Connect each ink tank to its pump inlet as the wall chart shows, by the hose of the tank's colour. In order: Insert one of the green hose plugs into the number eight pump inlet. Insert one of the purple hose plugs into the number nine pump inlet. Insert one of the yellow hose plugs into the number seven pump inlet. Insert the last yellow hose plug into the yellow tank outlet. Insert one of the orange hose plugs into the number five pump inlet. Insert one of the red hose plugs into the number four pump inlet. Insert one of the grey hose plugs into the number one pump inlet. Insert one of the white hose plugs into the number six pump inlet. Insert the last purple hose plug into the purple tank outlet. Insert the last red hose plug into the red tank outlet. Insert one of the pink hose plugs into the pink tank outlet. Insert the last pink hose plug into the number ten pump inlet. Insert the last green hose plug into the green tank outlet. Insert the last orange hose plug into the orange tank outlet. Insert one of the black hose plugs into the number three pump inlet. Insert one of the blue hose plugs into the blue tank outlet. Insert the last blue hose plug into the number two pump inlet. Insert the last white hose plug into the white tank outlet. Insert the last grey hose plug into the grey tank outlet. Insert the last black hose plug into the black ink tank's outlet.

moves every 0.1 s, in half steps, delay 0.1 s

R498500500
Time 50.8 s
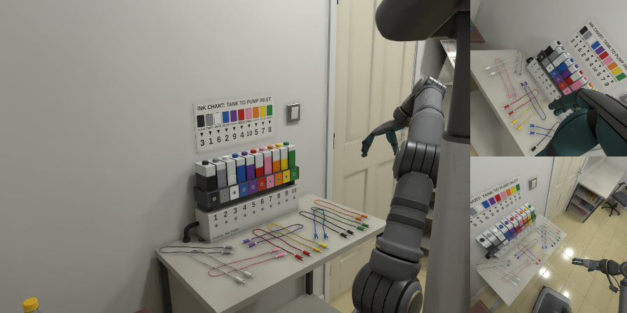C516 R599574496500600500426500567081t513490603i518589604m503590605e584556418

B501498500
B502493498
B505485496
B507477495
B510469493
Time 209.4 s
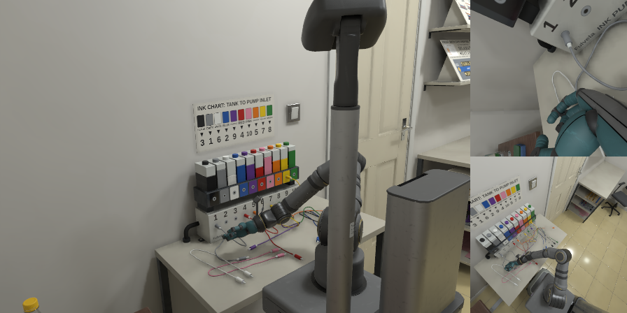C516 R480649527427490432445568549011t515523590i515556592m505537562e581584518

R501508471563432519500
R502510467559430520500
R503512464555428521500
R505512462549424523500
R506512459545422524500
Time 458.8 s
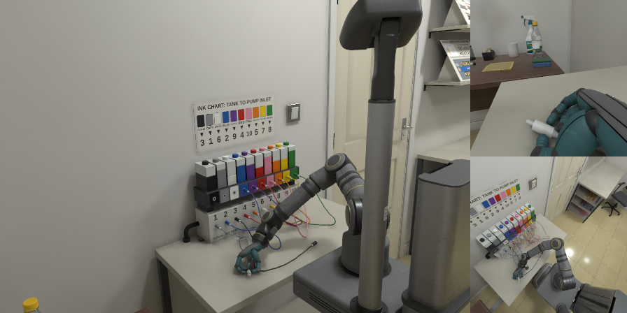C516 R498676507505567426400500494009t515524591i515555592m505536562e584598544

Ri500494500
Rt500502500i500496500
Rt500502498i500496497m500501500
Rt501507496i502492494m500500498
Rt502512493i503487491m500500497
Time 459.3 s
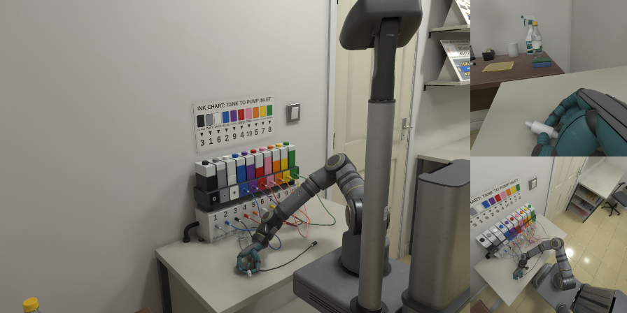C516 R498676507505567426400500494004t514527591i515549593m505536562e584598544

Rt501508496i502492495
Rt501509496i502491496m500500497
Rt501508497i501492497
Rt501506498i500494498m500500497
Ri499494497
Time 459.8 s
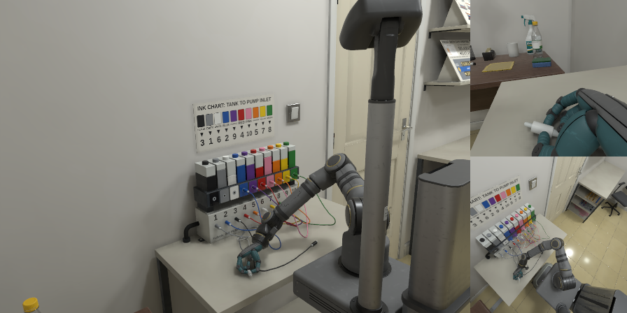C516 R499676506505567426400500494003t515527590i518547592m505537558e584598544

Rm500500498
Rm500500498
hold
hold
R501476506498504500500t501507496i501493496m500501499
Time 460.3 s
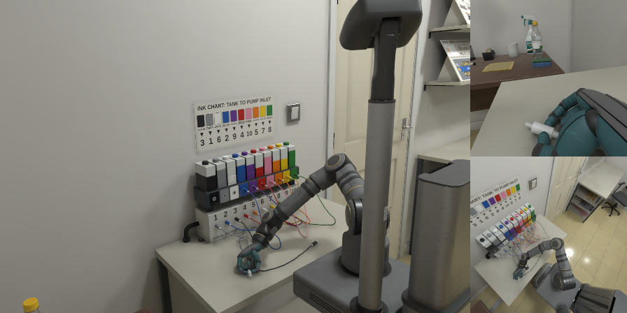C516 R498676506505567426400500494003t515527590i515547592m505537554e584598544

R503450512498512500500t501510495i502491494
R506422523500532500500i502490494m500501499
R508412531500550500500t501511495i502489494
R510412541500564500500
R511418545500570502500t502514493i501487492
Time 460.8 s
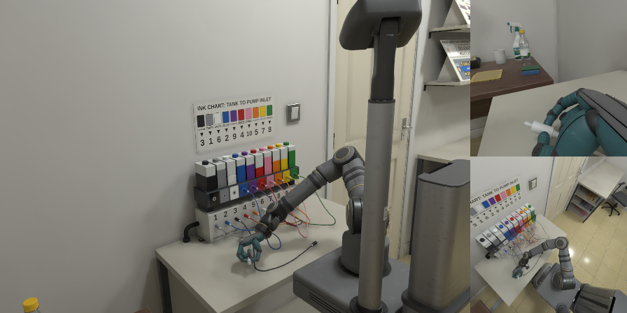C516 R499667509496567426400500506003t515527590i517547592m505538553e592589541

R512426549500574500500t502516492i501485491
R512432549500576500500t503518490i503484489
R513436550502576500500t503520488i504482487
R511440551503576497500t503521487i504480485
R511444553503576497500t504522486i505480484
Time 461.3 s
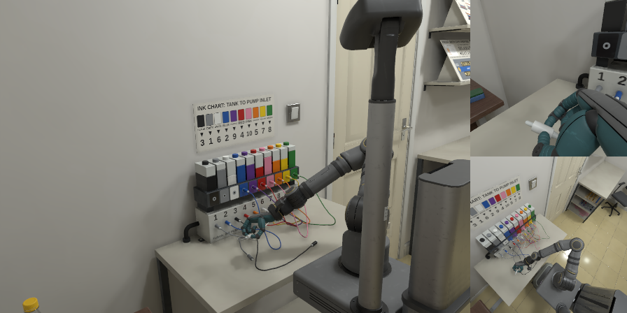C516 R500649520457567440419500558003t514528590i516547592m505538553e610578529

R508446556503576495500
R506450558502576493500t504522485e474434445
R506454556504578491500e455430443
R505460554504578491500e442436449
R506464556502578491500
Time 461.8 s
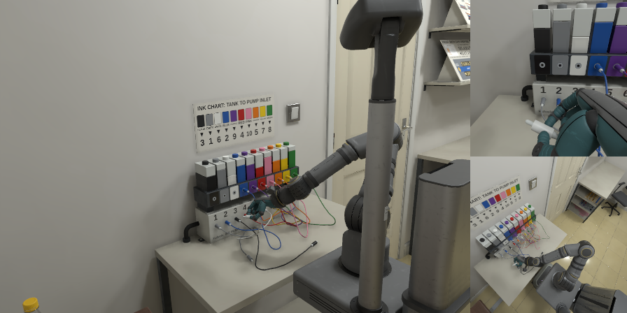C516 R501636535433572479471501596002t515528590i515547592m505538553e609564516

R502470557500578492500
R498476558500578492500
R494482557500580492500
R492484560499580494500e391488494
R487488563500578498500e403520543
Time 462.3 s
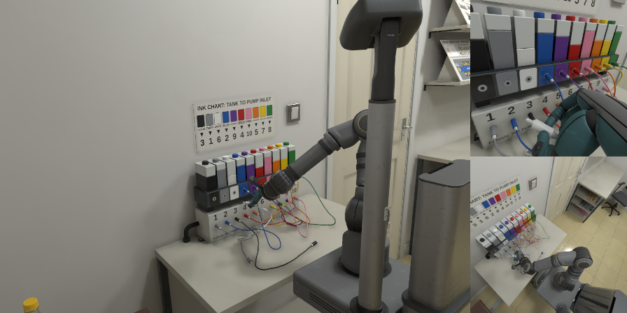C516 R502631547437576516525501597002t516528590i515547592m505538553e590553506

R482498568498576499500e413548581
R473510575499566496500
R465514575499554496500
R465516566501534498500
R470512555502518500500
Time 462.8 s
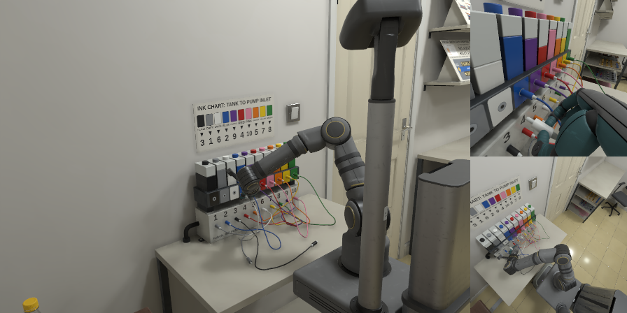C516 R499630563457578546574501567002t516528590i515547592m505538553e570562519

R482506533
R492502516500502500500
hold
Rt501518489i504482487m500500499
Rt500514492i503486491m500501498
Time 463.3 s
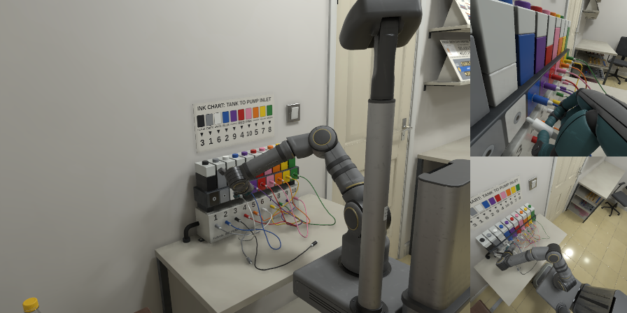C516 R494632572464578551582500558002t516528590i515547592m505538553e563568523

Rt499510495i502489494
R500498502490496494500m501500500
R500498506478494487500i502489493m500499501
R500496508470492481500
R499498511470492479500
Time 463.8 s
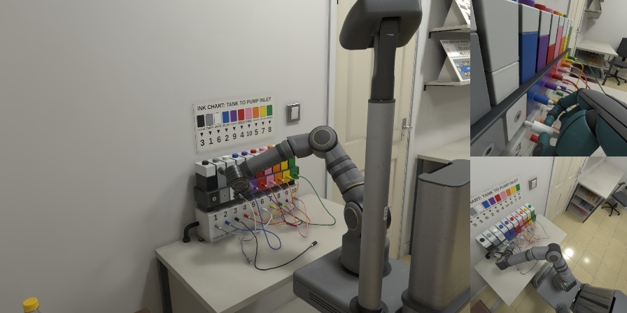C516 R494632572466582546580500559003t514527591i517547592m506538552e563568523

R495498512480494484500
R491500515
R491500515
R493500512
R496498509
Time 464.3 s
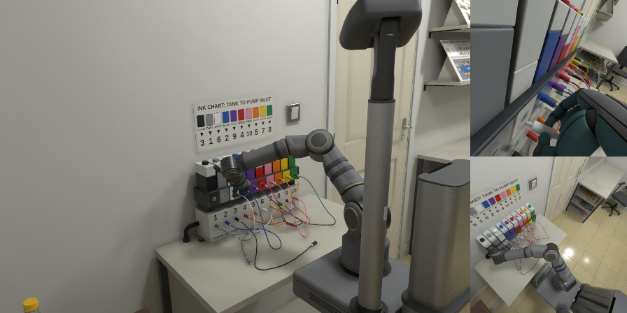C516 R493632574473591533578501562003t514527591i515547592m505538552e561572526

hold
Rt503512494
Rt504515492i503487491
Rt504517491i503485490
R500500502t504520488i504482487
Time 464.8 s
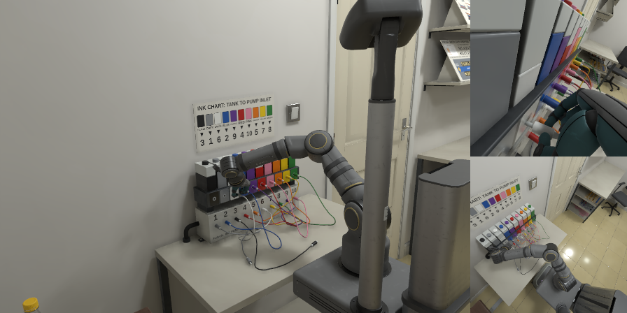C516 R493632575473590533578501562003t513527590i515547592m505538552e561572526

R503500497t505522486i505481485
R507500494i505480484
Rt504521487i504481486
R503498497t503517490i504485489
Rt502512494i502488493m500501499
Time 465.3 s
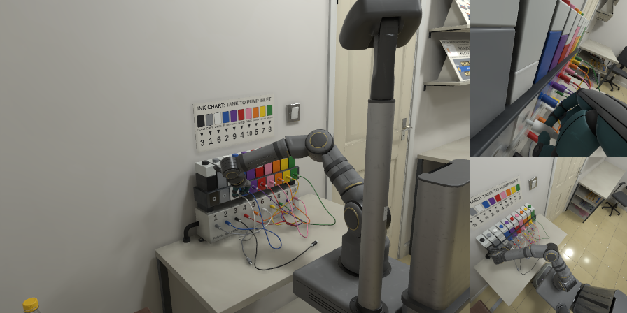C516 R493632574473590533578501562002t514528590i515547592m505538552e561572525

Rt502511495i502490494
hold
Rt502511494i501489493m500500501
hold
R504498501500502500500
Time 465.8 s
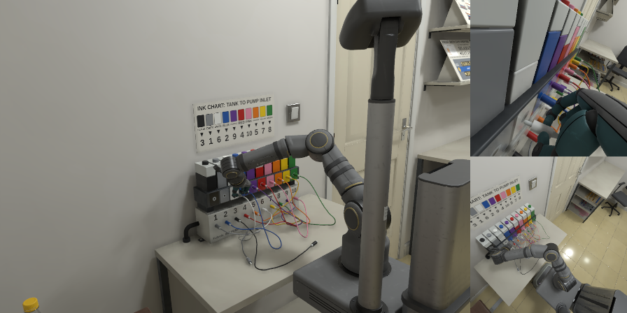C516 R493632574473590533578501562003t515527591i517547592m505539552e561571525

R509498504500506500500
R511498503500510500500
hold
hold
hold
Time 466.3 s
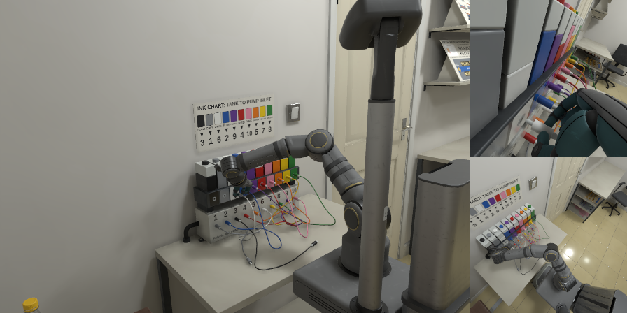C516 R495632575474590534581501559003t515527590i515547592m505538552e561572525

R496498501
R494496501
R493498504
R495498505
R496500507
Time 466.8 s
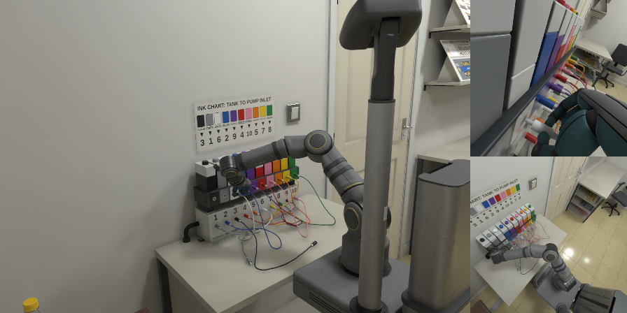C516 R494632575475590534581501558003t515527590i515547592m505538552e560572525

R496500507
R497500505
hold
Rt502514493i503488492
Rt502516492i503486491
Rt502518490i504484489
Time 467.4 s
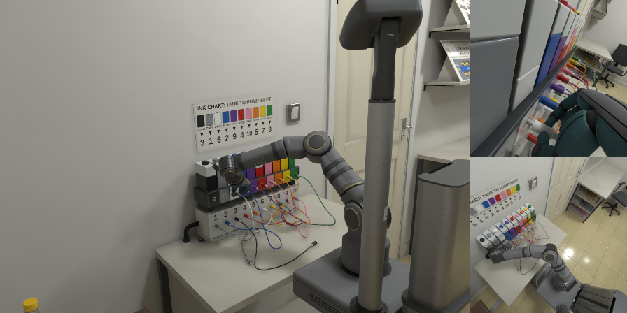C516 R493632576475590534581500559003t515527590i515547592m505538552e559573526

Rt502521487i504481486
R495500505t503522486i505480484
R491502506
R486502512
R485502514
